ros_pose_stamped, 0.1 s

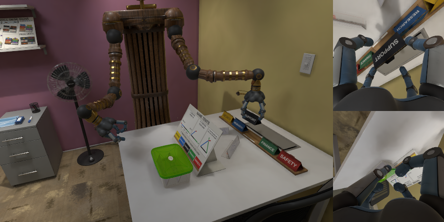R 684 -241 156, -2 66 -75, -10 75 66, 15, tips 0 0 179, 35 0 132, 0 34 132, -34 0 132. L 629 666 183, 1 1 -100, -98 -19 -1, 126, tips 0 73 179, 68 0 179, 0 -73 179, -68 0 179. Base. Camera 1759 -103 814, -90 12 -42, 16 99 -5
right_pose: {position: {x: 0.6845, y: -0.2414, z: 0.1562}, orientation: {x: -0.052, y: 0.935, z: 0.352, w: 0.010}}
right_gripper: {position: 0.0147}
right_thumb: {thumb_x: 0.0000, thumb_y: -0.0002, thumb_z: 0.1791}
right_index: {index_x: 0.0346, index_y: 0.0002, index_z: 0.1318}
right_middle: {middle_x: -0.0002, middle_y: 0.0340, middle_z: 0.1320}
right_ring: {ring_x: -0.0340, ring_y: 0.0002, ring_z: 0.1319}
left_pose: {position: {x: 0.6286, y: 0.6664, z: 0.1830}, orientation: {x: -0.771, y: 0.637, z: -0.001, w: 0.007}}
left_gripper: {position: 0.1264}
left_thumb: {thumb_x: 0.0000, thumb_y: 0.0732, thumb_z: 0.1788}
left_index: {index_x: 0.0681, index_y: -0.0002, index_z: 0.1788}
left_middle: {middle_x: 0.0001, middle_y: -0.0728, middle_z: 0.1787}
left_ring: {ring_x: -0.0682, ring_y: 0.0001, ring_z: 0.1789}
base: {forward: 0.0000, left: 0.0000, turn_left: 0.000}

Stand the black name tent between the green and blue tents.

right_pose: {position: {x: 0.6871, y: -0.2370, z: 0.1554}, orientation: {x: -0.052, y: 0.935, z: 0.350, w: 0.008}}
right_thumb: {thumb_x: 0.0000, thumb_y: -0.0003, thumb_z: 0.1786}
right_index: {index_x: 0.0346, index_y: 0.0002, index_z: 0.1317}
right_middle: {middle_x: -0.0002, middle_y: 0.0341, middle_z: 0.1319}
right_ring: {ring_x: -0.0340, ring_y: 0.0003, ring_z: 0.1318}
left_pose: {position: {x: 0.6311, y: 0.6705, z: 0.1780}, orientation: {x: -0.771, y: 0.637, z: -0.001, w: 0.004}}
left_gripper: {position: 0.1116}
left_thumb: {thumb_x: 0.0000, thumb_y: 0.0711, thumb_z: 0.1784}
left_index: {index_x: 0.0691, index_y: -0.0002, index_z: 0.1788}
left_middle: {middle_x: 0.0001, middle_y: -0.0698, middle_z: 0.1787}
left_ring: {ring_x: -0.0684, ring_y: 0.0008, ring_z: 0.1788}
base: {forward: 0.0115, left: 0.0313, turn_left: -0.050}
